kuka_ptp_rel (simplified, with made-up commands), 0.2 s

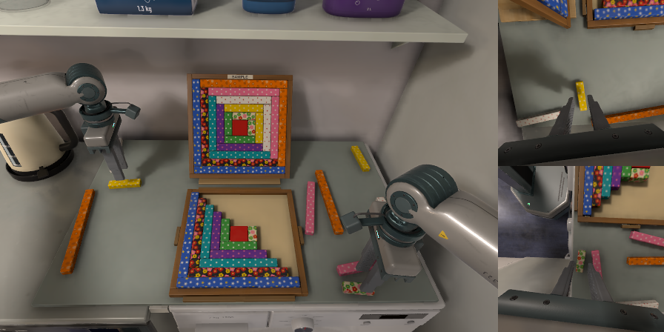R joints 75 78 -79 118 -94 88 -53, 473 -464 924, 0 0 -100, 100 5 0, 33. L joints 83 29 -84 84 84 -91 -21, 685 160 923, 0 0 -100, -97 -25 0, 33. Torso joints 706. Base. Camera 174 -250 1492, 71 8 -70, 13 -99 2

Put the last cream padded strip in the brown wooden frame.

R: PTP_REL {A1 -0.32, A2 0.00, A3 -0.13, A4 0.05, A5 -0.27, A6 -0.36, A7 0.07}
L: PTP_REL {A1 -0.20, A2 0.06, A3 -0.03, A4 0.03, A5 -0.15, A6 0.15, A7 -0.03}
